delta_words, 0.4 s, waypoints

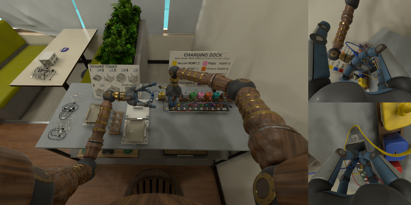R 158 829 590, 6 96 -27, 90 7 44, 5, tips 0 -13 177, 7 -2 177, 0 11 178, -17 -1 178. L -1 605 483, 100 0 0, 0 0 -100, 0, tips 0 8 161, 115 0 177, 0 -8 162, -115 0 177. Base. Head 0 54. Camera 886, 0 81 59, 100 0 0

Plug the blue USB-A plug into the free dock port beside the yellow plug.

R up 1 near 1 tipaway 0 close 5t500510494i485502490m500482489r518501490 L down 1 away 2t500491492i500500500m500517487r500500500 B500500500 E500500
